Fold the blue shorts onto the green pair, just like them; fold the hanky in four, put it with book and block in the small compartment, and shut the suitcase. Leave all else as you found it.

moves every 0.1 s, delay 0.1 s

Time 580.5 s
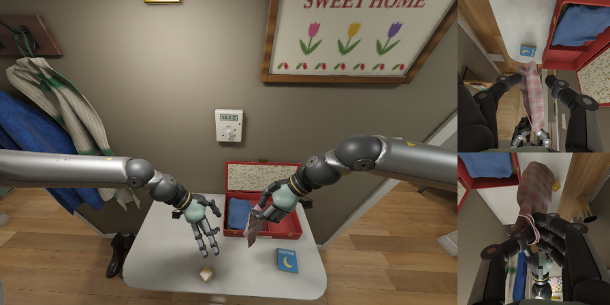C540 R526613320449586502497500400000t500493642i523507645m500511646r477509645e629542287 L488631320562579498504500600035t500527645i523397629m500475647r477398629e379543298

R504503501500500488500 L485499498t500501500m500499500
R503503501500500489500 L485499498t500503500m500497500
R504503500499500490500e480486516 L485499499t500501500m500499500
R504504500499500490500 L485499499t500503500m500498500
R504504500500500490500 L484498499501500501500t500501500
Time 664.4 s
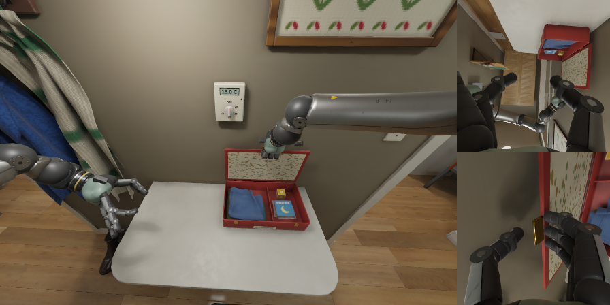C539 R542598387502574567498567426030t500476645i523523646m500523646r477523646e603521305 L425608325582557498503500600049t500534645i523397629m500468647r477398629e356552250

R501503499
R500506498
R500508497
R501508497t500501500m500499500r500499500
R501507496t500503499i500499500
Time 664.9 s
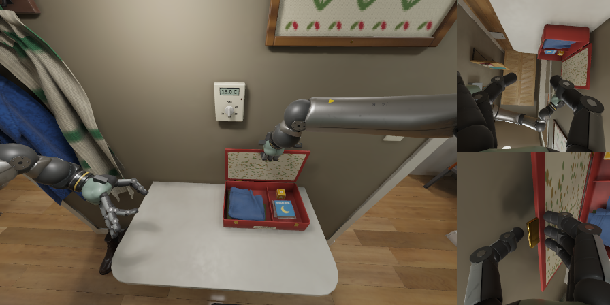C540 R542601386502574567498567426030t500476645i523523646m500523646r477523646e603522305 L425608325582557498503500600049t500534645i523397629m500468647r477398629e356552250

R501505496499500501500t500501500
R501502493t500501500
R501499490498501500500t500504499i500498500m500498500r500498500
R500497488497500500500t500499500i500501500m500501500r500501500
R500498486497500500500t500504499i500498500m500498500r500498500
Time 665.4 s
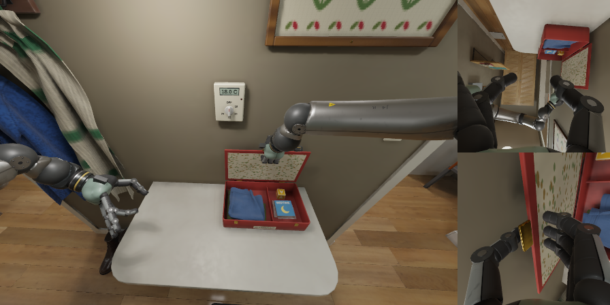C540 R542602383502576565497565424026t500478644i523521646m500522646r477522646e603523305 L425608325582557498503500600049t500534645i523397629m500468647r477398629e356552250

R500499485498500500500t500500501i500499500m500499500r500499500
R500499485498500500500t500501500i500499500m500499500r500499500
R501500483498500500500t500507498i500496499m500496499r500496499
R500501482498500500500t500501500i500498500m500498500r500498500
R500502481t500502500i500499500m500499500r500499500e501496498
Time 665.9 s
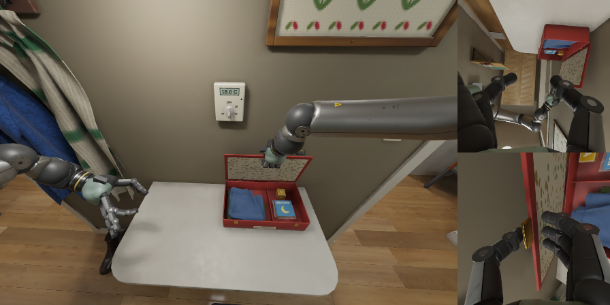C540 R541602375502578562498562422020t500481644i523519646m500519646r477519646e605521304 L425608325582557498503500600049t500534645i523397629m500468647r477398629e356552250

R500503480t500498501m500501501e501496498
R500504479t500499500
R500505479t500503499i500498500m500498500r500498500
R500506479t500500501i500499501m500498500r500499501
R500508478t500502500i500499500r500499500
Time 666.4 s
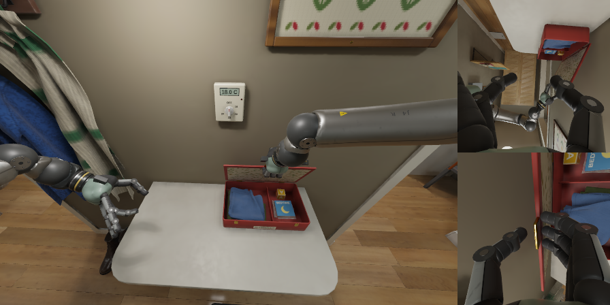C539 R541605365502579562498562421020t500482644i523518646m500519646r477518646e606520303 L425608325582557498503500600049t500534645i523397629m500468647r477398629e356552250

R500510477t500499501
R500510478r500499500
R500511478
R500513479e497501503
R500515479
